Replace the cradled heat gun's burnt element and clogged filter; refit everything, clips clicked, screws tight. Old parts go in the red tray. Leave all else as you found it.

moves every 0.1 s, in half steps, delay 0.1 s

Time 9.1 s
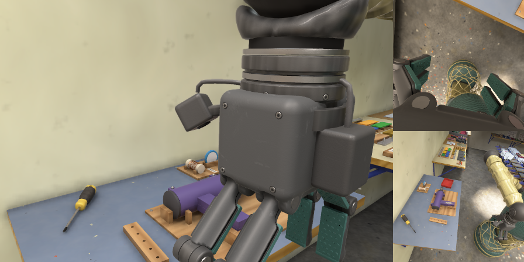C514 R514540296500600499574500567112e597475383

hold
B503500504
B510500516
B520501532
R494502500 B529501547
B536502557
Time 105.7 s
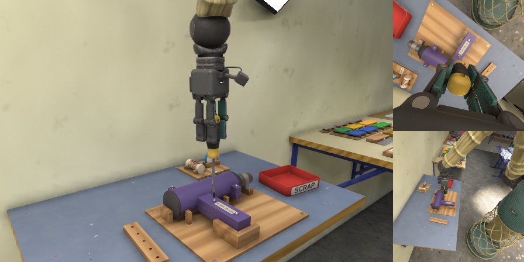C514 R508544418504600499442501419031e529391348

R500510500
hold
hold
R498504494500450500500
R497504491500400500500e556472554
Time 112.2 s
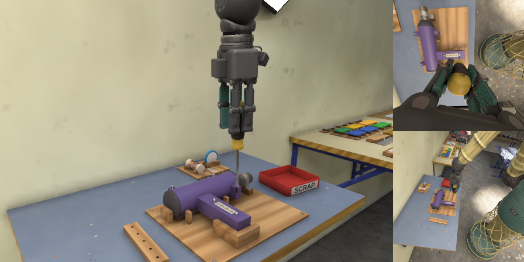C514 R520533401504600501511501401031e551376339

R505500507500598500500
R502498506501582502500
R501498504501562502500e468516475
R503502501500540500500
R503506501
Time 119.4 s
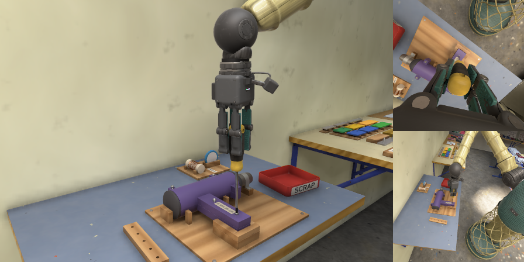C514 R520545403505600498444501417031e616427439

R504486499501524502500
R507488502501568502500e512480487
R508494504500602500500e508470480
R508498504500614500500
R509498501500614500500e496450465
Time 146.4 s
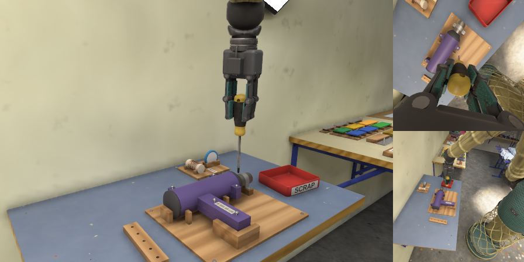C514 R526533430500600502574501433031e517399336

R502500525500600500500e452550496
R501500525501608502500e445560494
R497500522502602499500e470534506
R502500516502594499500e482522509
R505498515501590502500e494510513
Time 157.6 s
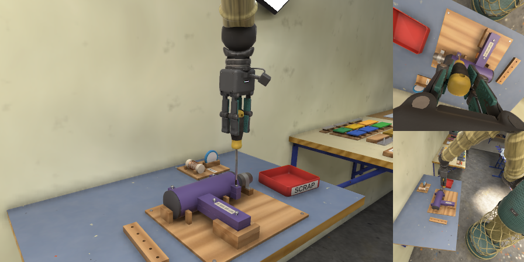C514 R525544440501600500426501432031e512407351

hold
hold
R500504500
R500498500
hold
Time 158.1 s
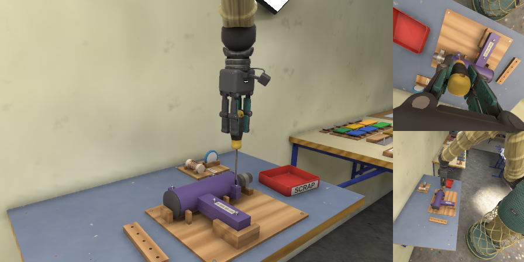C514 R525544440501600500427501432031e512407351

R503498501
R502504499
R502508499
R500508500
hold
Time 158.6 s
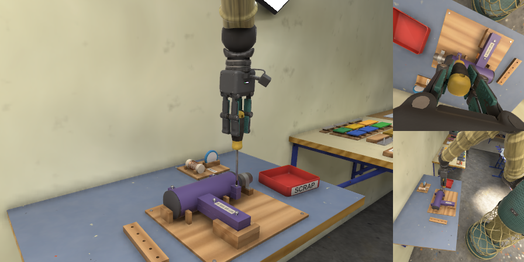C514 R526545440502600500427501432031e512407351

hold
R499504496500452500500
R497504492500402500500
R499504490500380500500
R501504491498378501500
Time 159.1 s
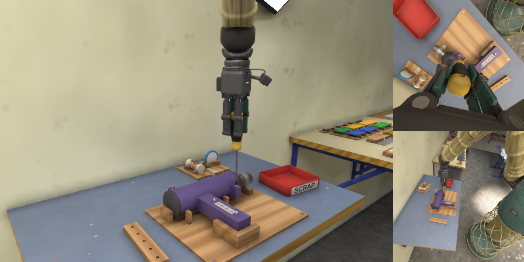C514 R525545439502600501475502403031e521399356

R502504493498378501500
R504504492498378501500
R506504492499378503500
R506504494499378503500
R507504495498378501500
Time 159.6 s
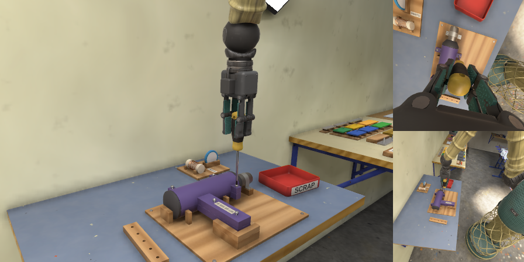C514 R526545437501600502577501436031e544388371

R508504497498378501500
R509504497498378501500
R510504499498378501500
R510504503496380501500
R510504505496380499500
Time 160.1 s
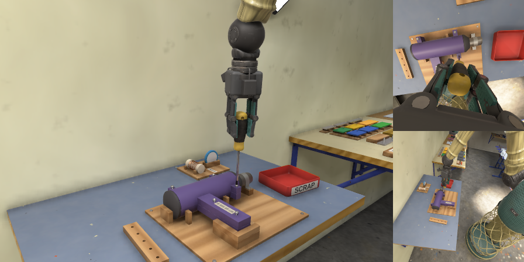C514 R528545436499600502591500541031e566384386

R508504506497378499500
R508504506498378501500e597520574
R507504508497378499500e597528576
R505504509497378499500e597536576
R501504510499380498500e595542574
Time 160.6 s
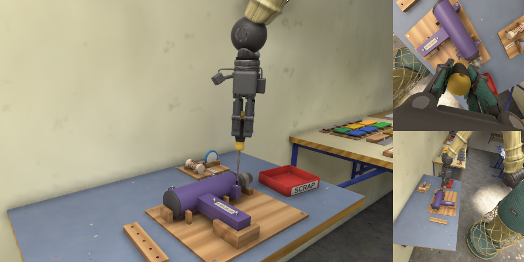C514 R530545438500600499503501600031e590389403

R499504509500378500500e590548574
R496506508498378501500e588556573
R494506506498378501500
R493506505498378501500
R492506503498378501500e577572566
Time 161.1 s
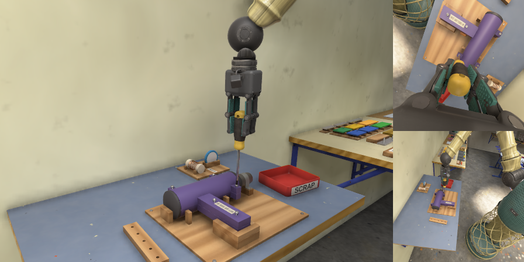C514 R529545441501600499411501545031e611402420

R494506500498380501500e571576562
R493506498498380501500
R494506496498380501500e554572551
R494506494500388500500e546568545
R499506496499428498500
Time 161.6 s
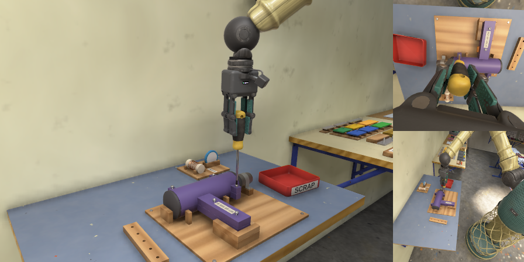C514 R526545440501600501418501442031e625419433

R500506500497472499500
R502506499
hold
R501504497
R503496497500500500500
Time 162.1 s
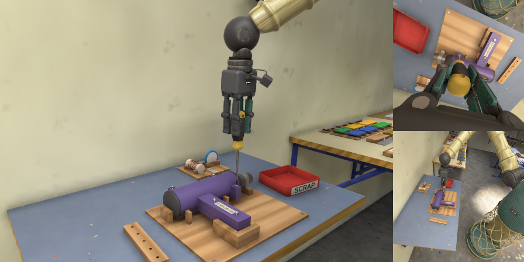C514 R526545440501600501426501432031e626421434

R503486497503504501500e501480485
R503484497503542501500
R504490499500588500500
R504496499500612500500e451438458
R504498499500616500500
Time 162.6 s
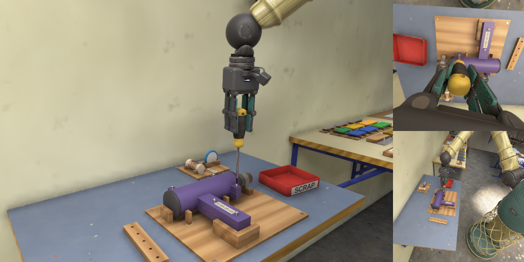C514 R527543440501600501402501480031e620410427

R506498498500616500500
R508498499500616500500e437442450
R505498496500614500500e437448448
R504498494498614501500
R502498495500616500500
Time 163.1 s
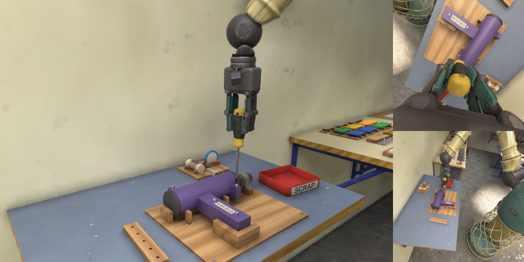C514 R529543440502600499435502576031e603395413

R502496493500616500500
R499498492500616500500
R500498494500614500500
R498498494501614502500
R498498494501616502500
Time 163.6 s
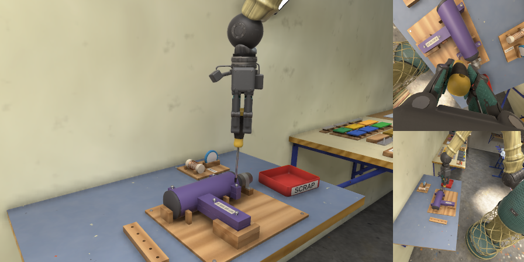C514 R529543438501600498537501593031e582386397

R498498494500616500500
R495498493498614501500e433492454
R494500496498614501500e435496455
R495500498500614500500
R493498498500614500500
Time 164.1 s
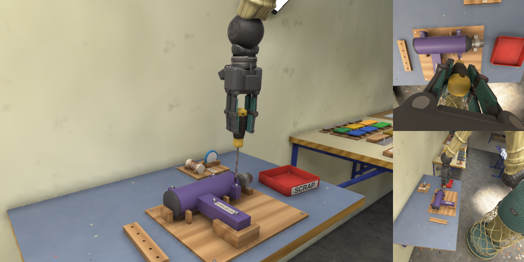C514 R528543437499600498599501511031e563384383

R493498498501614502500
R494498500501614502500
R497498503500616500500
R495500504500616500500
R494500502500614500500
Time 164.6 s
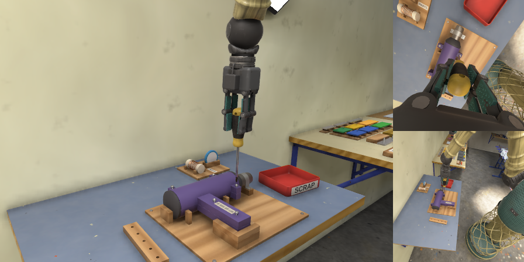C514 R526543438498600500557501418031e541388368

R497500503501614502500e422534447
R499498504501616502500
R502498506500616500500
R500500506500612500500
R499500504500596500500
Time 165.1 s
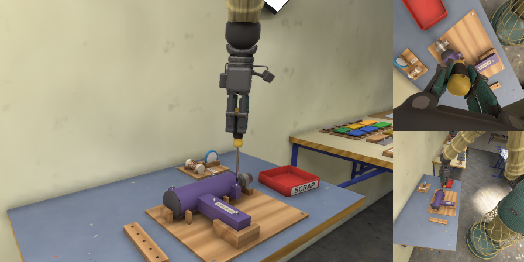C514 R526543439499600502455501411031e519400353

R503500501500574500500
R504502501500542500500
R502506499500516500500
R500510500
R499512498
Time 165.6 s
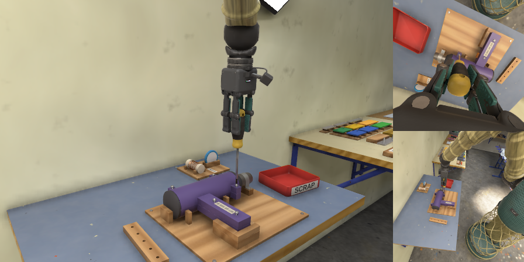C514 R526545440500600502426501432031e513406350

R499508498
hold
hold
R500504500
R500504500498494501500
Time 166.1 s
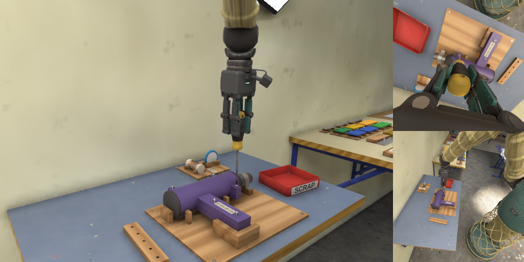C514 R526545440500600502426502432031e512407350

R499504496500454500500
R500504494500408500500
R502504493499384503500
R502504495498378501500
R502504495498378501500
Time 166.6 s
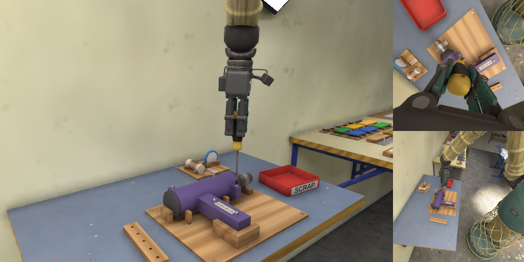C514 R526545438499600501495501400031e527395360

R502504495500378500500
R504504494500376500500
R504504494501378502500
R505504496499378503500
R506504498498378501500
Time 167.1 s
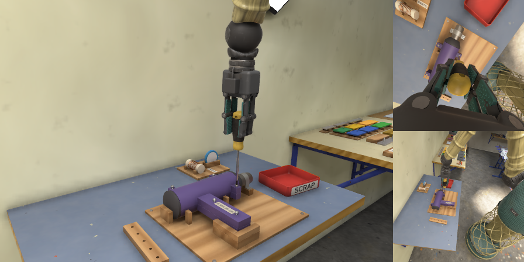C514 R527545437500600500588501452031e549386374

R506504498498378501500
R508504497498376501500
R508504499496376501500
R510504503496378501500
R508504504496378499500
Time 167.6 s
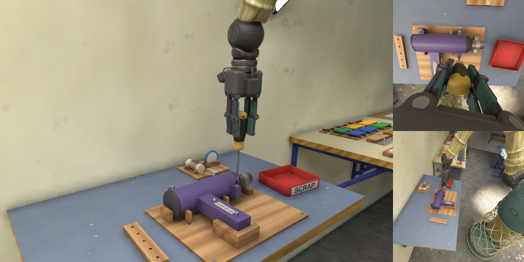C514 R528545437500600500581500558031e570385389

R506504504497378499500
R504504505499378498500
R504504505499378498500
R503504508499378498500
R501504508497378499500e592542573
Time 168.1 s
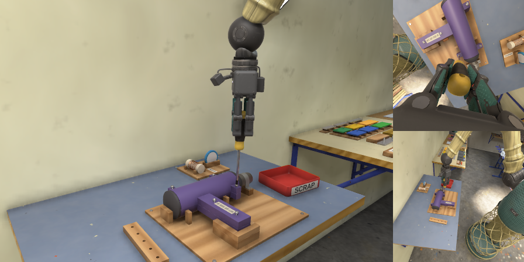C514 R529545439502600500483500599031e590389404

R498504507497378499500e593550575
R495504504500376500500
R494504502498376501500
R494504500498378501500
R494504500497378499500e579572565
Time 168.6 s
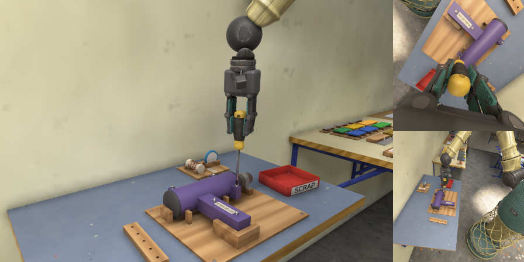C514 R528545440502600502404501527031e610402420

R493504498497378499500
R494504496497380499500
R496504495497386499500e557572547
R498504494499420498500
R501504497497466499500
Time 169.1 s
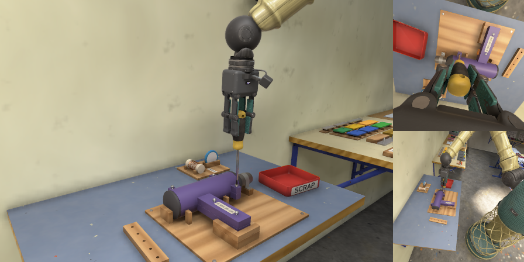C514 R526545440499600502424501435031e625418432

hold
hold
R501494496502500499500e490482489
R502486495503506501500e482458473
R503484497501546502500
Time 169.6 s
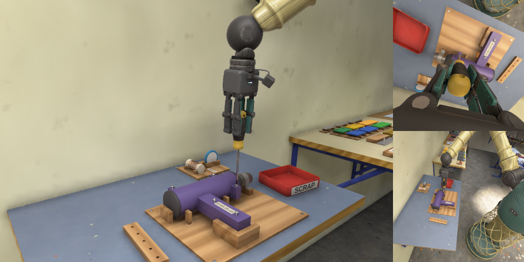C514 R527544440498600503425501434031e624414429

R504490499500590500500
R502496499500612500500
R502498499500616500500
R504498499500616500500e431446448
R504498499500616500500
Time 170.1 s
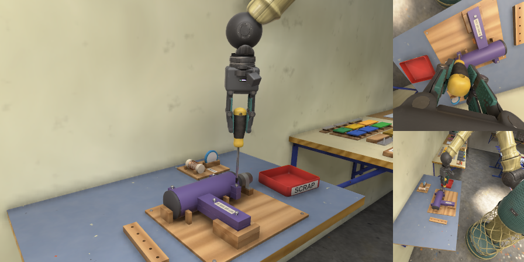C514 R528543439502600503403501525031e607398416

R503498497501614502500
R503498497501614502500
R502498495498616501500
R502498495498616501500
R501498496500614500500
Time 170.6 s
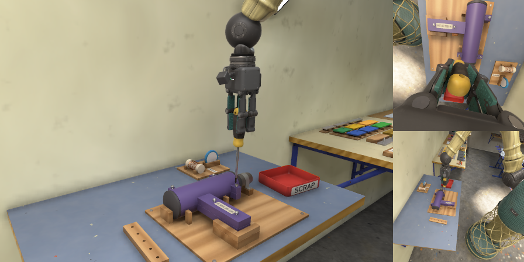C514 R529543439503600500476501597031e587388401

R499498496500614500500
R498498494500614500500
R498498494500616500500
R498498494500616500500
R497500497499614503500
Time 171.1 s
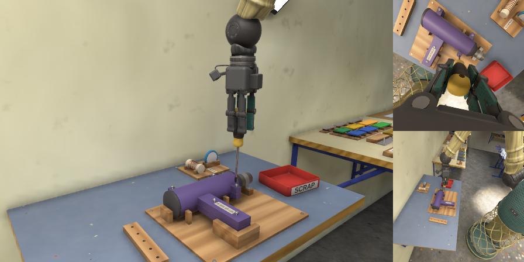C514 R528543438502600497574501567031e568384387

R495500498501614502500
R495498498500616500500
R495498498500616500500
R495498498500614500500
R496500501501614502500
